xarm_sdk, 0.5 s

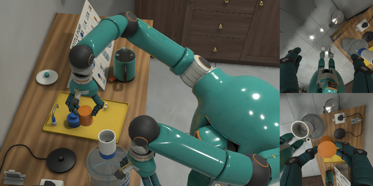R 469 -307 412, 1 1 -100, 65 -76 0, 40, tips 0 -28 145, 12 29 147, -12 28 146. L 506 32 443, 0 0 -100, 0 -100 0, 126, tips 0 75 145, 12 -74 147, -12 -74 147. Base. Camera 872 440 1364, -45 -53 -72, -79 62 4
right.set_servo_cartesian([469.3, -306.6, 412.3, 180.0, -0.7, 40.5])
right.set_gripper_position(268)
right.move_thumb(0.0, -28.4, 145.0)
right.move_index(11.5, 28.5, 146.6)
right.move_middle(-11.5, 28.5, 146.3)
left.set_servo_cartesian([506.1, 31.8, 443.0, 179.9, -0.1, 0.1])
left.set_gripper_position(850)
left.move_thumb(0.0, 75.1, 145.4)
left.move_index(11.5, -74.0, 146.6)
left.move_middle(-11.5, -74.0, 146.6)
base.move(0.0, 0.0, 0.0)

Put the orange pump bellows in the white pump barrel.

right.set_servo_cartesian([456.1, -224.3, 451.6, 180.0, -0.7, 40.5])
right.set_gripper_position(170)
right.move_thumb(0.0, -14.8, 141.2)
right.move_index(11.5, 17.9, 144.0)
right.move_middle(-11.5, 17.8, 143.7)
left.set_servo_cartesian([506.1, 32.0, 442.7, 179.9, -0.1, 0.1])
base.move(-0.2, 0.1, 0.0)
